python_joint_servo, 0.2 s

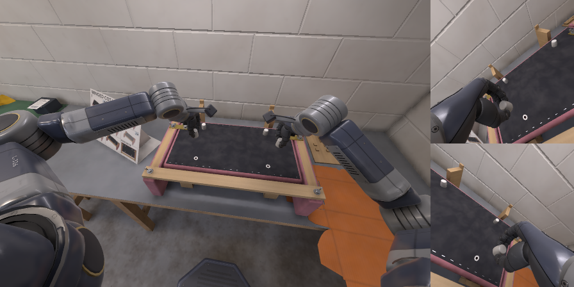R joints 39 67 -65 104 41 -94 46, 534 -158 313, 1 0 -100, 100 -1 1, 15, tips 14 31 124, 23 61 125, 6 60 125, -10 43 56, -22 42 51. L joints 46 90 -85 104 60 -75 61, 531 161 315, 0 -1 -100, -100 0 0, 14, tips 15 -31 124, 24 -62 126, 6 -59 125, -10 -43 56, -22 -42 51. Torso joints 699. Base. Camera 110 13 738, 66 10 -75, 16 -99 0
right.servo_j([0.684, 1.166, -1.137, 1.808, 0.712, -1.634, 0.805])
right.gripper.move(0.015)
right.move_thumb(0.014, 0.031, 0.124)
right.move_index(0.023, 0.061, 0.125)
right.move_middle(0.006, 0.060, 0.125)
right.move_ring(-0.010, 0.043, 0.056)
right.move_little(-0.022, 0.042, 0.051)
left.servo_j([0.811, 1.570, -1.483, 1.817, 1.040, -1.306, 1.057])
left.gripper.move(0.014)
left.move_thumb(0.015, -0.031, 0.124)
left.move_index(0.024, -0.062, 0.126)
left.move_middle(0.006, -0.059, 0.125)
left.move_ring(-0.010, -0.043, 0.056)
left.move_little(-0.022, -0.042, 0.051)
torso.move(0.699)
base.move(0.000, 0.000, 0.000)

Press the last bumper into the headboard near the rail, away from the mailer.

right.servo_j([0.685, 1.166, -1.136, 1.806, 0.713, -1.632, 0.804])
right.gripper.move(0.000)
right.move_thumb(0.016, 0.048, 0.119)
right.move_index(0.021, 0.050, 0.121)
right.move_middle(0.006, 0.053, 0.122)
right.move_little(-0.021, 0.042, 0.051)
left.servo_j([0.809, 1.570, -1.483, 1.815, 1.040, -1.307, 1.057])
left.gripper.move(0.000)
left.move_thumb(0.018, -0.049, 0.119)
left.move_index(0.022, -0.050, 0.122)
left.move_middle(0.006, -0.052, 0.122)
left.move_little(-0.021, -0.041, 0.051)
base.move(-0.003, 0.001, 0.013)
